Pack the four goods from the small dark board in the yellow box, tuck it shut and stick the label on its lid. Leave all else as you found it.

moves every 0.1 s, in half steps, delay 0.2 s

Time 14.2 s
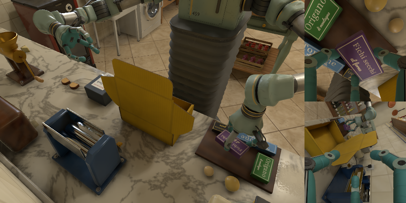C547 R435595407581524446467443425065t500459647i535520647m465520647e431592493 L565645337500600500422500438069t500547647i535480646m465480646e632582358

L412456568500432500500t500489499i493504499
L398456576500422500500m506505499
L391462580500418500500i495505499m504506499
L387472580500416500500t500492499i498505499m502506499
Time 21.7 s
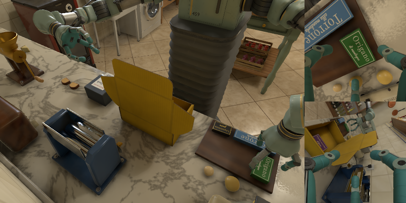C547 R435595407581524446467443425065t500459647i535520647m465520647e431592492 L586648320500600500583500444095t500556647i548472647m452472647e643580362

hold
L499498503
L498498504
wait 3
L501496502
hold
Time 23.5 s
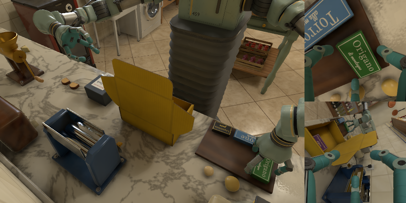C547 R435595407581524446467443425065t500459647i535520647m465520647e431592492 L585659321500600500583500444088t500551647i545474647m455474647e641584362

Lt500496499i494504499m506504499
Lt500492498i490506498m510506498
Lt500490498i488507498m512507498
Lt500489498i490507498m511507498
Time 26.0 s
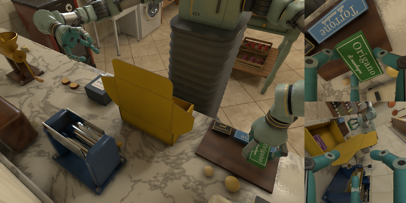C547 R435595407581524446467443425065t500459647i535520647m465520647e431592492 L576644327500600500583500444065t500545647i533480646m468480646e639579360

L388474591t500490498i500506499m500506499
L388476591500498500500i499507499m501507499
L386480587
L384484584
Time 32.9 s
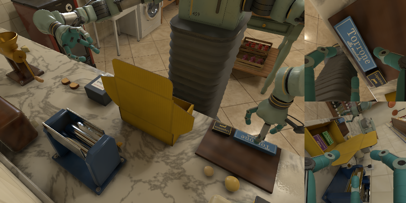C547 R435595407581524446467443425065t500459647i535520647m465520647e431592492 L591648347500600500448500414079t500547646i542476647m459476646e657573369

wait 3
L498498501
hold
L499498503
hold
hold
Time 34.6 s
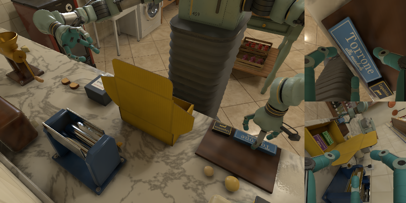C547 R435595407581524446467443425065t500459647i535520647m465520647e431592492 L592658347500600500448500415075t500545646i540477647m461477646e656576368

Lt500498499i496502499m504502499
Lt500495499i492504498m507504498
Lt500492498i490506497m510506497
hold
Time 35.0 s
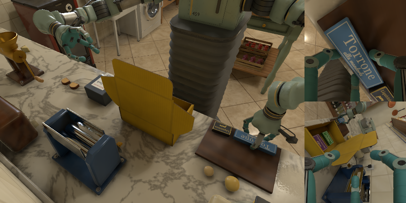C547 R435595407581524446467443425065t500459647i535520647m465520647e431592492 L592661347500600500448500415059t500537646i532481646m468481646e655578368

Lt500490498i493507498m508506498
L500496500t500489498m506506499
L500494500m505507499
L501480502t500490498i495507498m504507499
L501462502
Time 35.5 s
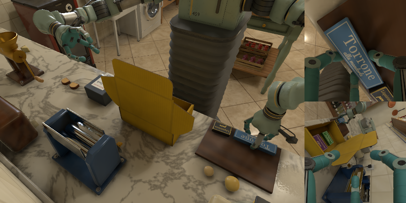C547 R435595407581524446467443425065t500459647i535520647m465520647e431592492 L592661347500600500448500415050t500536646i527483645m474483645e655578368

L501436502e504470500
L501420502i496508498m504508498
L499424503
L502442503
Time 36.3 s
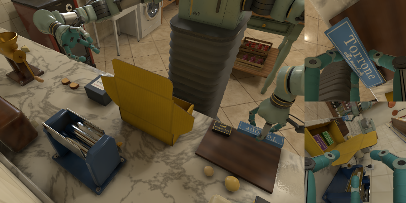C547 R435595407581524446467443425065t500459647i535520647m465520647e431592492 L592646347500600500448500415050t500536647i527484646m474484646e658571369

hold
L491494505i498508499m502507498
L478492510
L454486520499502498500
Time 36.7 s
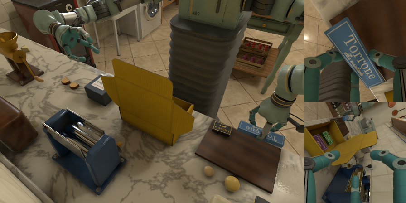C547 R435595407581524446467443425065t500459647i535520647m465520647e431592492 L592646347500600500448500415050t500536647i527484645m473484646e657571369

L429482530
L405476539
L388472547
L379470550500502500500
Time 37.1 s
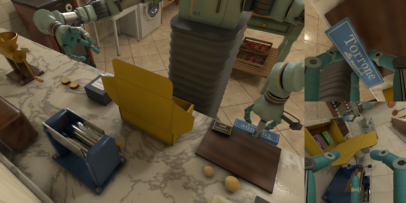C547 R435595407581524446467443425065t500459647i535520647m465520647e431592492 L586645349500600500447500415050t500536647i527484646m473484645e653571366

L373470553
L373472553
L372476554e366496469
L373482553501502502500i498507499m501507499e364496477
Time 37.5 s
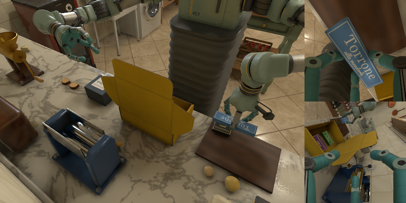C547 R435595407581524446467443425065t500459647i535520647m465520647e431592492 L567641356501600500447500415050t500536647i527484646m473484645e636572359

L372486554
L372492554
L372494554498502501500
L373496553
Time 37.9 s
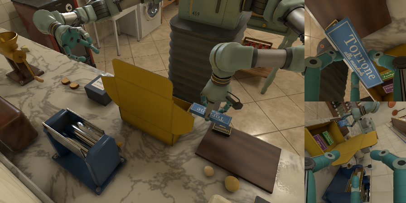C547 R435595407581524446467443425065t500459647i535520647m465520647e431592493 L546638364501600500446501416050t500536647i527484646m473484646e615571354

L374496555t500490497i499507498
L374498555m500506499
L378502553501502502500i499506499
L388518547t500489497i498507499m501507499
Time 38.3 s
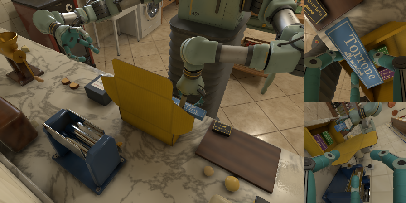C547 R434595407581524446467443425065t500459647i535520647m465520647e431592493 L522637374501600500445500416051t500537647i527484646m473484646e587572357

L403536540m502507499
L429560530
L451574519
L476578510
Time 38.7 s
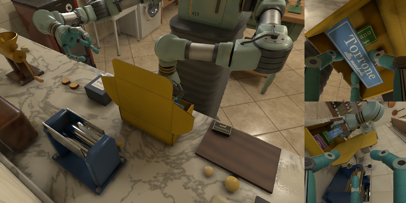C547 R434595407581524446467443425065t500459647i535520647m465520647e431592493 L504641381501600500444501417050t500537647i527484646m473484646e570576363

L490568506
L499552503
L503534501t500491498i498505499m501505499
L503518501t500497500i500502500m500502500
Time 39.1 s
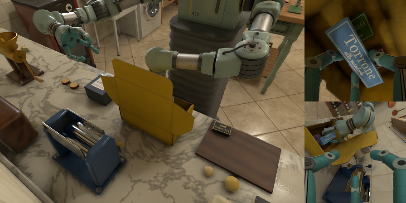C547 R434595407581524446467443425065t500459647i535520647m465520647e431592493 L499652383501600500444501417050t500537647i527484646m473484646e566582365

Lt500501500i501500500m499500500
Lt500502500i502499500m498499500
Lt500503500i503498500m497498500
Lt500503500i504498500m496498500
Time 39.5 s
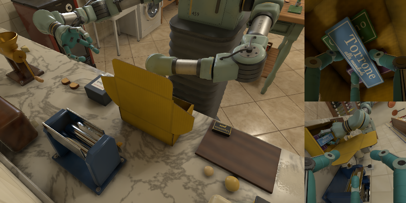C547 R434595407581524446467443425065t500459647i535520647m465520647e431592493 L499657383500600500444500417053t500539647i528483646m473484646e566585366

Lt500510499i512494500m488494500
Lt500507499
Lm491495500
hold
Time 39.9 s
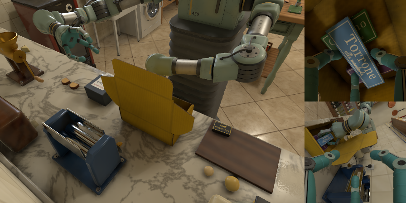C547 R434595407581524446467443425065t500459647i535520647m465520647e431592493 L499657383500600500444500417069t500546647i535479646m465480646e566585366

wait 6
L505496501
hold
hold
hold
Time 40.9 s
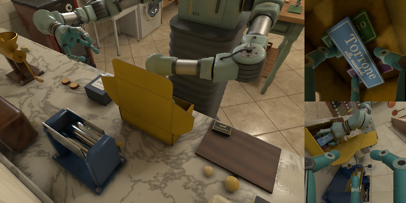C547 R434595407581524446467443425065t500459647i535520647m465520647e431592493 L499657383500600500444500417079t500548646i541477646m459476646e566585366

L504488500
L506476499
L511452496
L520430495t500504500i504497500m496498500
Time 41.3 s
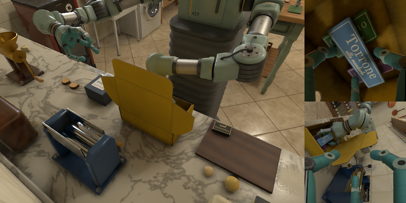C547 R434595407581524446467443425065t500459647i535520647m465520647e431592493 L499656383500600500444500417079t500548646i541477646m459476646e567584366

L537416488500498500500
L555412484
L579426477500496500500
L598444473500494500500
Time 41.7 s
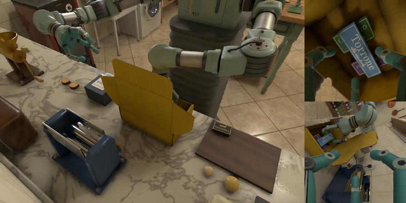C547 R434595407581523446467443425065t500459647i535520647m465520647e431592493 L504644381500600500445500417086t500551646i544474646m456475646e571577362

L616468469
L626484466500494500500
L632496465500494500500
L632500465499494498500
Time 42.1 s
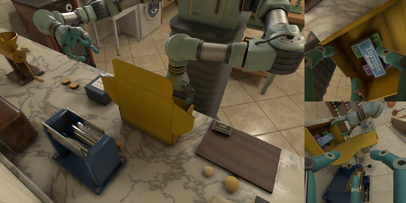C547 R434595407581524446467443425065t500459647i535520647m465520647e431592493 L520637376500600500447500415087t500552646i544474646m455474646e588572356

L632508465499494498500
L629514464
L628526465502494499500
L623536465502494499500
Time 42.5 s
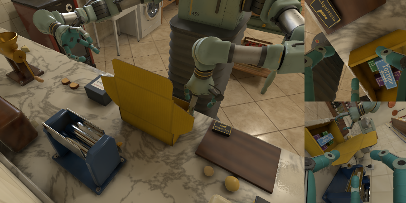C547 R434595407581524446467443425065t500459647i535520647m465520647e431592493 L541639370500600499450499413087t500552646i544474646m455474646e609572354

L612542469
L596540474500496500500
L571532482
L547524489
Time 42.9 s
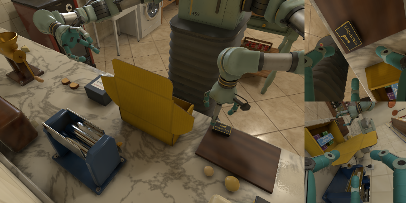C547 R435595407581524446467443425065t500459647i535520647m465520647e431592493 L559645365500600500453500412087t500552646i544474646m455474646e629574357

L525514495499498498500
hold
L504500500
hold
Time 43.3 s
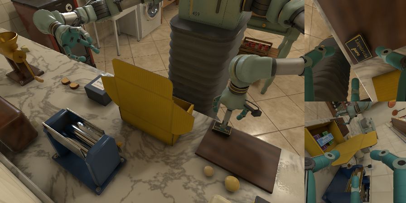C547 R435595407581524446467443425065t500459647i535520647m465520647e431592492 L565648363500600500454500411087t500552646i544474646m455474646e634576358

hold
L503504501
L501514502501500502500
L501530502
L501544502
L501550502
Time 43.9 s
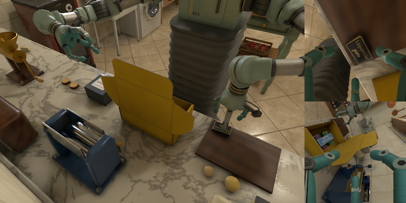C547 R435595407581524446467443425065t500459647i535520647m465520647e431592492 L565649363501600500454500411087t500552646i544474646m455474646e634576358

L501550502t500495500i496503500m504502500
L501540502t500488500i490506500m511506500
L501528502t500488500i490506500
Lt500499500i499501500m501501500
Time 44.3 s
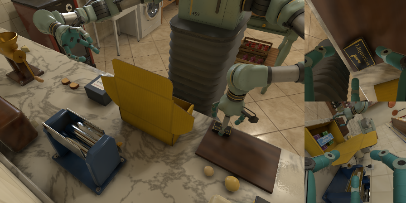C547 R435595407581524446467443425065t500459647i535520647m465520647e431592492 L565658363500600500454500411083t500549646i542475646m457475646e633581359

Lt500498500i496503500m504502500
Lt500494499i492505499m508505499
Lt500489498i487507497m512507497
Lm509506498
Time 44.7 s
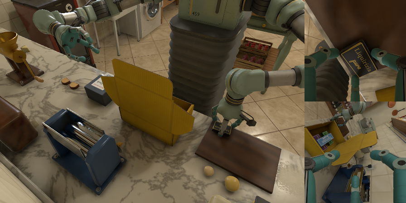C547 R435595407581524446467443425065t500459647i535520647m465520647e431592493 L565661363500600500454500411067t500542646i536480646m464479646e633583359

Lt500488498i491508498m507505499
Li494509499m504505500
L503494501t500489498i496509498m503505499
L503480501i496510498m503506499
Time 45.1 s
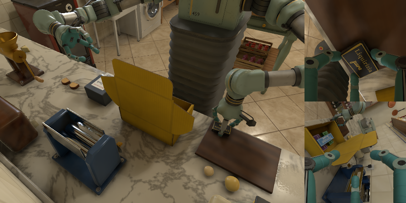C547 R435595407581524446467443425065t500459647i535520647m465520647e431592493 L565661363500600500454500411057t500540646i529480645m472482645e633583359

L503462501t500490498i497510498m501506499
L501438502t500491498
L501422502i498509498m500506499
L501426502
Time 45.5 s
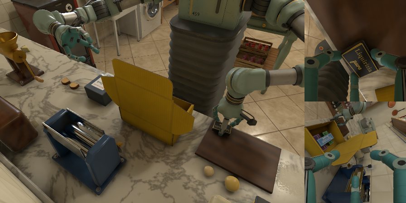C547 R435595407581524446467443425065t500459647i535520647m465520647e431592493 L565659363500600500454500411057t500540647i530481646m472482646e634582359

L501442502t500489498i497509498
L501466502t500488498m501506499
Lm500506499
Li497509498
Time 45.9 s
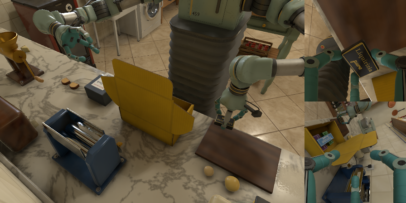C547 R435595407581524446467443425065t500459647i535520647m465520647e431592493 L565647363500600500454500411058t500541647i530482646m472482645e635575358

hold
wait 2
Lm499507499
hold
hold
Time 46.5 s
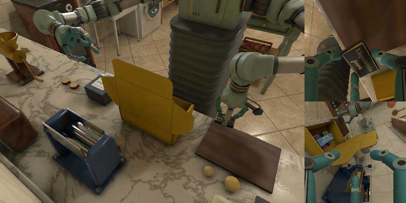C547 R435595407581524446467443425065t500459647i535520647m465520647e431592492 L565646363500600500454500411058t500541647i530482646m472483645e635575358

L493490504
L482482508
L461470513498502501500
L440460521498504501500
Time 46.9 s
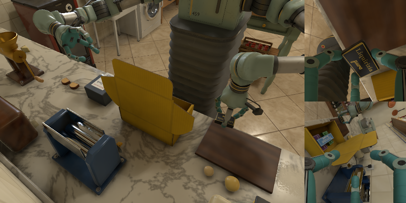C547 R435595407581524446467443425065t500459647i535520647m465520647e431592493 L565645363500600500454500411058t500542647i530482645m471483645e633575358

L417458528500506500500
L397462534500506500500
L382474539500508500500
L374484541
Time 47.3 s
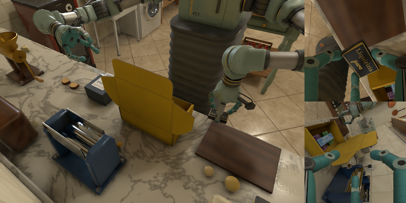C547 R435595407581524446467443425065t500459647i535520647m465520647e431592492 L554640366500600500452500412058t500542647i530482645m471483645e621573355

L370492543501508502500
L370496543501508502500
L371496545501508502500
L373498544498508501500
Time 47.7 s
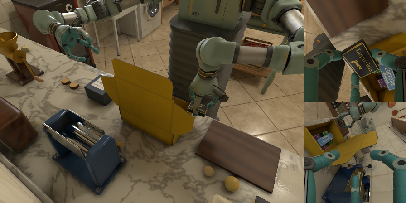C547 R434595407581524446467443425065t500459647i535520647m465520647e431592493 L534637372500600500448500414058t500542647i530482645m471483645e599573355

L376506542498506501500
L383516538498506501500
L404536533
L426552524499504503500
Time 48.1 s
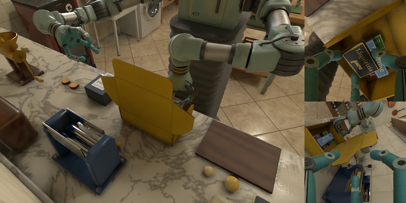C547 R434595407581524446467443425065t500459647i535520647m465520647e431592493 L513638379500600500445500417058t500542647i530482645m471483645e578573359

L454562516
L477564509
L490550503
L499534503500500500500t500490498i497505499m500504500
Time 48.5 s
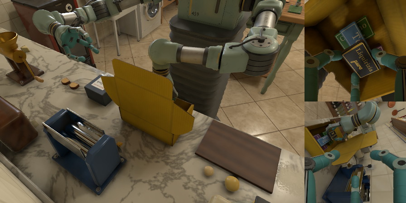C547 R434595407581524446467443425065t500459647i535520647m465520647e431592493 L500647383500600500443500418058t500542647i530482645m471483645e568580364

L501516502t500497500i499502500m500501500
Lt500501500i501500500m499500500
Lt500502500i502500500m498499500
Lt500503500i504499500m497499500
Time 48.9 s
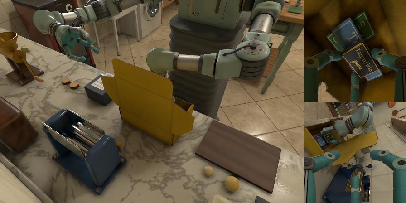C547 R434595407581524446467443425065t500459647i535520647m465520647e431592493 L499653383500600500443500418059t500542647i530481646m471483646e567583365

Lt500504500i504498500m496498500
Lt500510500i512494501m487493501
L503498501t500507500
Lt500503499i509496500m490495500
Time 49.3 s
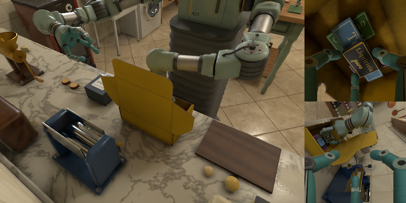C547 R434595407581524446467443425065t500459647i535520647m465520647e431592493 L499653383500600500443500418067t500547647i534480646m467481646e567583365

L503498501i504498500
Lm498499500
hold
hold
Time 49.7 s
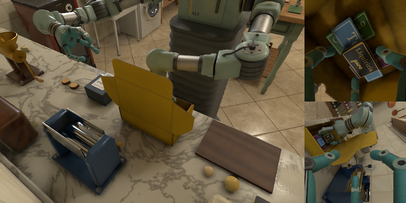C547 R434595407581524446467443425065t500459647i535520647m465520647e431592493 L499653383500600500443500418086t500552646i544475646m456475646e567583365

hold
hold
hold
L504496500
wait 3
R510498494 L505484501
R518500483 L507466500
R529502462 L516438495503494501500
R539504445 L530418487506488503500t500496500i496502500m504502500
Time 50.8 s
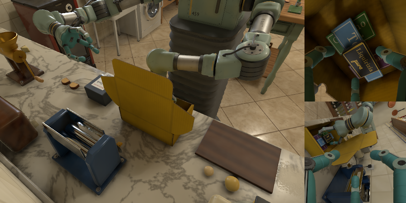C547 R435595406581524446467443425065t500459647i535520647m465520647e432592492 L500652383500600500443500418087t500552646i544474647m456475646e567582365

R549504430 L552410474514478504500t500493500i495503500m505503500
R554506422 L573414462519468505500t500496500i495503500m505503500
R555506419 L583428452525458504500t500498500i498501500m503501500
R554506418 L583442444529452506500t500495500i496503500m504502500
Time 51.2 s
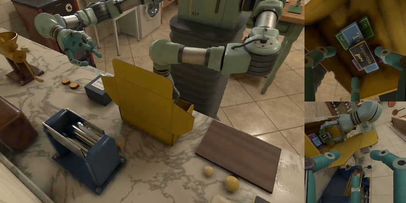C547 R440597397581524447467443425065t500459647i535520647m465520647e434594485 L504640381498600504450502414078t500547646i541476647m459477646e576575360

R554506422 L579456440534446506500i496503500m504502500
R554506427 L574466436535442508500t500495500
R556504437500500500500 L571470435536440507500i495502499m505503499
R558500448 L571472435536438507500t500500501i499500500m501500500
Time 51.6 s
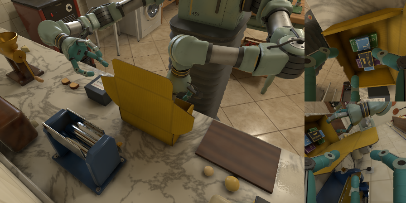C547 R448598384581523447467443425065t500459647i535520647m465520647e437595474 L517631372492598519474516405069t500542646i537479647m463479646e595576355

R558498457 L571472435536438507500t500500501
R558498464498500501500 L571474435536438507500
R552496470493500504500 L572474437535440508500t500499499m499500500
R544496477484500509500e518520480 L569474436535440508500t500500499
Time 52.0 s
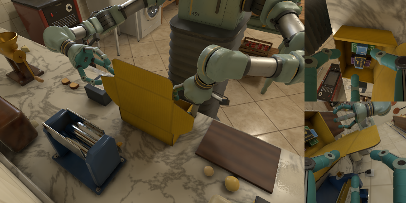C547 R457599375581524447467443424065t500459647i535520647m465520647e441597469 L528626362479592533506535407066t500541647i535480647m465479646e612579355

R534494487471498517500e514522492 L564472435535438508500
R524492498459498524500e509526504 L555472431536438507500
R515492510449498532500e504528519 L535472422536438507500
R511490515443500538500e502532527 L512470414536440507500
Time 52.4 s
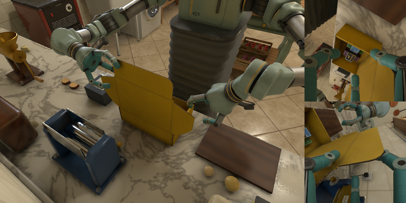C547 R464599371580523445471434430065t500459647i535520647m465520647e442601468 L538622351462583541534553423066t500541646i535480647m464480646e626582357

R511494519442500539500 L491468406535440508500
R512496521440500540500t500501500i502498500 L477468405532444507500
R513502522438500541500t500502500 L467472420526454505500
R513506522438500541500 L459478441521466504500
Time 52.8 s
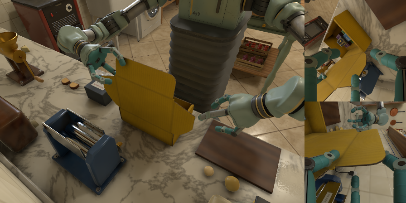C547 R466597372577521440484415450066t500458647i533523647m465520647e442605472 L540618339447574541552567447066t500541646i535480647m464480646e627583357

R515512521438500541500i504496500 L457484465511478503500
R515518521439498542500 L460488484
R515530521441498541500i505495500 L474492495
R514540520446498538500t500497501i505494500 L487496501
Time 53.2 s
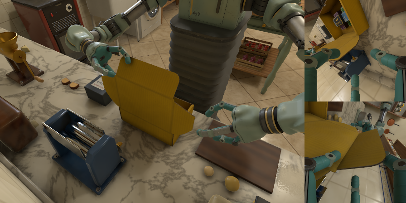C547 R468598376572516433507401485063t500462646i533523647m465520647e444613480 L533614327436567538560574469066t500541646i535480647m464480646e618583356

R510544517457500530500t500496501 L497498502500500500500
R507540512471500522500t500495501 L499498503
R504528507484500512500t500495501
Rt500494500i504494499
